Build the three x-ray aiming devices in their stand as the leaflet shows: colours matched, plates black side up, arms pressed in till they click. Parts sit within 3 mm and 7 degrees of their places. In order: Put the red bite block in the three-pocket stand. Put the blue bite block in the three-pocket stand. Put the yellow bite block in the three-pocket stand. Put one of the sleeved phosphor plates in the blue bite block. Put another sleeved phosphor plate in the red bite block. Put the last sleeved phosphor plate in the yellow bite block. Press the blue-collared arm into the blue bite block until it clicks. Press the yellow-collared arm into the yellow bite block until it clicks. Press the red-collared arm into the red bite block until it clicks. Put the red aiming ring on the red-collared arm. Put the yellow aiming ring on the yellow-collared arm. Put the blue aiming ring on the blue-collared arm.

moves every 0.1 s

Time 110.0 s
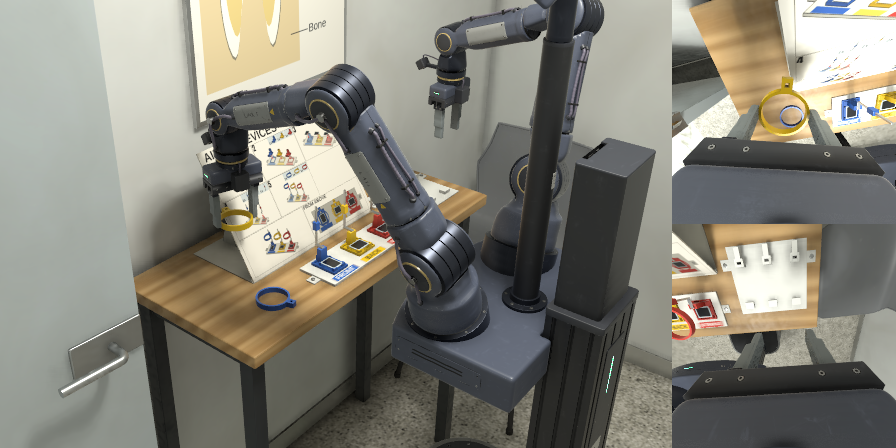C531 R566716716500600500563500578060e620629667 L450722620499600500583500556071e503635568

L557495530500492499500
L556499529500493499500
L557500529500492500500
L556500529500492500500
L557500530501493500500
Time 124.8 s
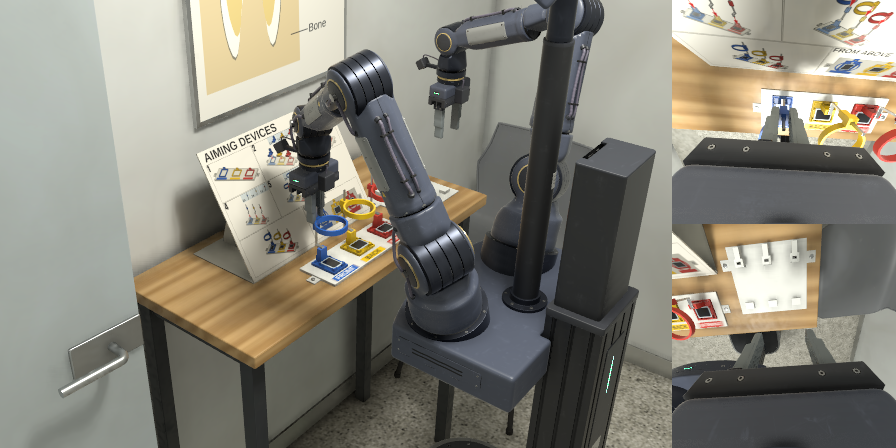C531 R566716716500600500563501578060e620629667 L487735642500600500563500578013e509634579

hold
hold
hold
L501498499
L501489499
L501477497500500501515
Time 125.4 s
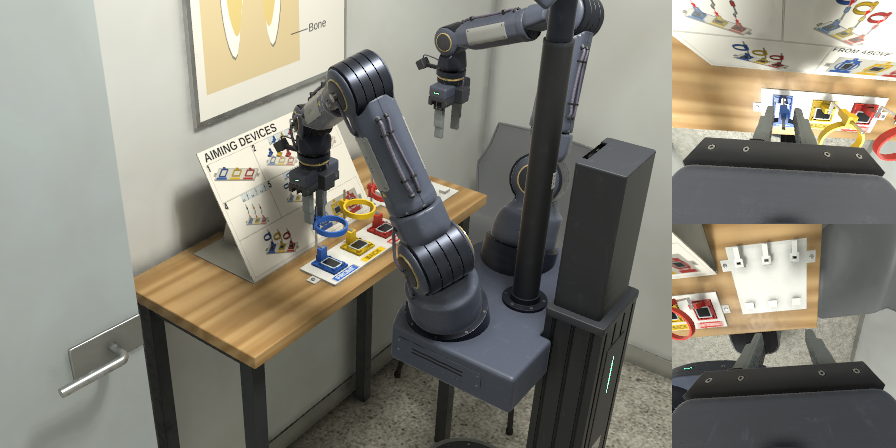C531 R565716716500600500563501578060e620629667 L487733642500600500563499578027e510633579

L500468487
L501464475500500500540
L501466463
L501470456500500500540
L501473454500500500540
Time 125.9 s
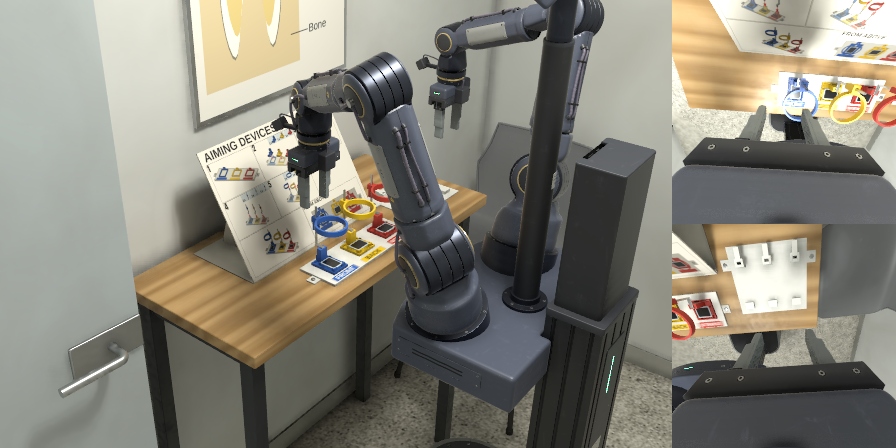C531 R566716716500600500563501578060e620629667 L488716627500600501563500578057e517629559

L501476458499500500540
L501481467499499500528
L501487477
L501493488
hold
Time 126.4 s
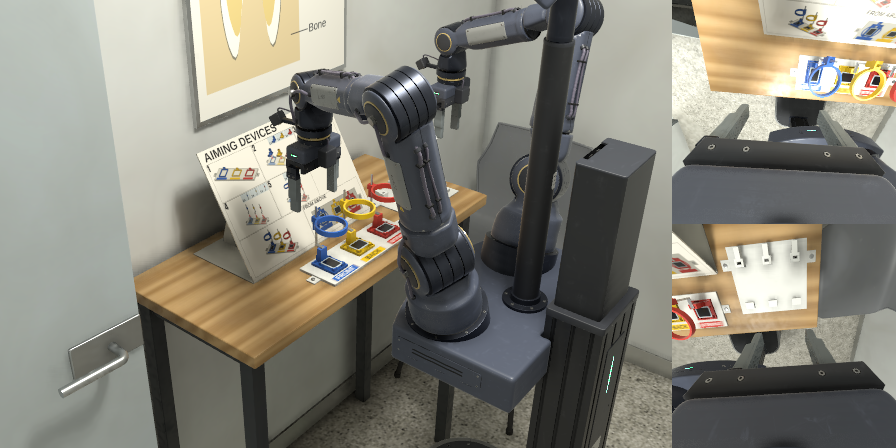C531 R565716716500600500563501578060e620629667 L488707612499600501563500578100e524629544

hold
hold
hold
hold
hold
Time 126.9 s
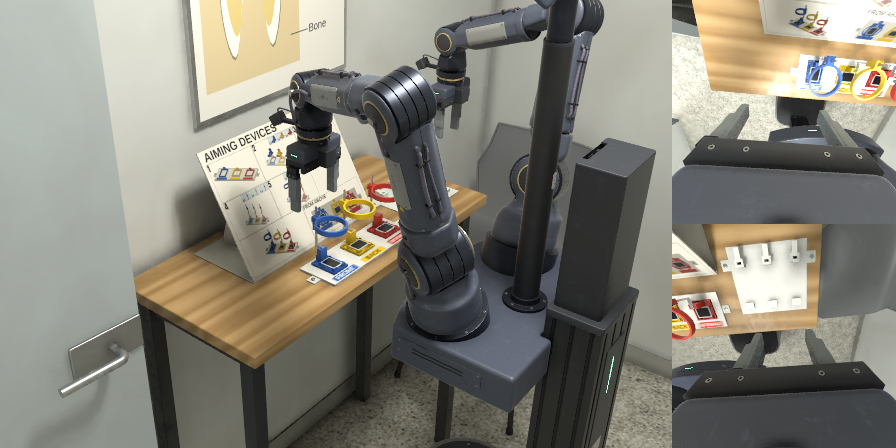C531 R565716716500600500563500578060e620629667 L488707612500600500563500578100e524629545

hold
hold
hold
hold
hold
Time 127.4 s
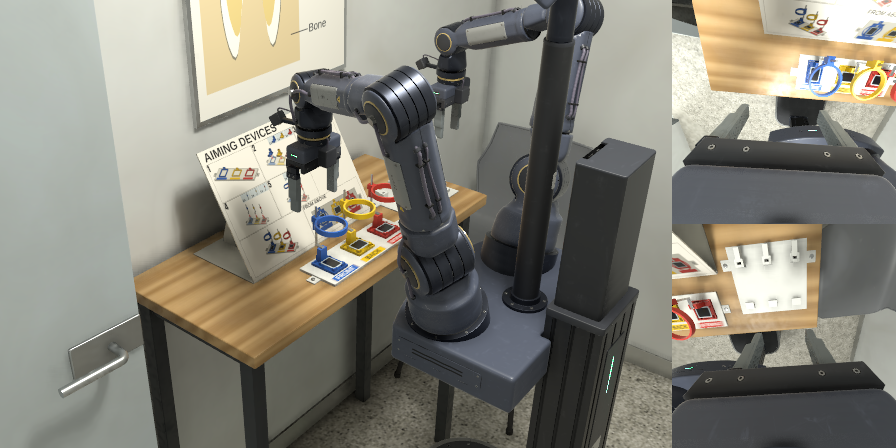C531 R565716716500600500563501578060e620629667 L488707612500600500563500578100e524629545

done
